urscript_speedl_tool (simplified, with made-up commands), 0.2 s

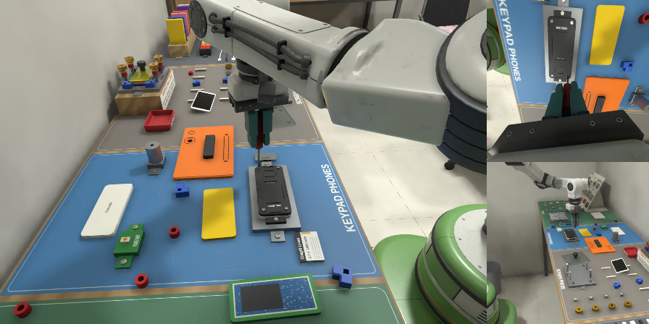R 16 306 475, 0 100 0, -96 0 -28, 15. Base. Camera 1208, -3 61 79, 100 4 0

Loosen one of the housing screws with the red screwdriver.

speedl(in_tool([0.001, 0.001, -0.020, 0.01, 0.00, -0.14]), a=5)
rq_move(255)
set_base([0.000, 0.000, 0.00])
